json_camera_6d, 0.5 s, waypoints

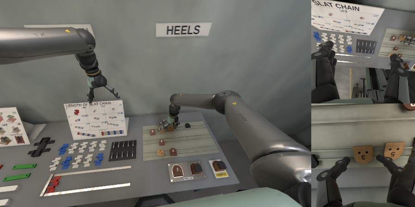R 129 196 871, -1 72 69, -99 9 -11, 61, tips 0 -40 145, 23 103 129, 0 39 146, -23 102 129. L -301 -37 609, 0 72 69, 99 -10 10, 126, tips 0 76 145, 23 -74 147, 0 -74 147, -23 -74 147. Base. Camera 1593, 0 -72 -69
{"right": {"position": [0.129, 0.196, 0.871], "rotation": [0.142, 0.688, -0.712, -0.990, 0.092, -0.109], "gripper": 0.061, "thumb": [0.000, -0.040, 0.145], "index": [0.023, 0.103, 0.129], "middle": [0.000, 0.039, 0.146], "ring": [-0.023, 0.102, 0.129]}, "left": {"position": [-0.301, -0.037, 0.609], "rotation": [-0.140, -0.687, 0.713, 0.990, -0.096, 0.101], "gripper": 0.126, "thumb": [0.000, 0.076, 0.145], "index": [0.023, -0.074, 0.147], "middle": [0.000, -0.074, 0.147], "ring": [-0.023, -0.074, 0.147]}, "base": [0.000, 0.000, 0.000]}

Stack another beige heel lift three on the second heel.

{"right": {"position": [0.128, 0.212, 0.888], "rotation": [0.134, 0.693, -0.708, -0.991, 0.087, -0.103], "gripper": 0.061, "thumb": [0.000, -0.041, 0.145], "index": [0.023, 0.102, 0.129], "middle": [0.000, 0.039, 0.147], "ring": [-0.023, 0.101, 0.130]}, "left": {"position": [-0.301, -0.037, 0.609], "rotation": [-0.140, -0.687, 0.713, 0.990, -0.096, 0.101], "gripper": 0.126, "thumb": [0.000, 0.076, 0.145], "index": [0.023, -0.074, 0.147], "middle": [0.000, -0.074, 0.147], "ring": [-0.023, -0.074, 0.147]}, "base": [0.000, 0.000, 0.000]}
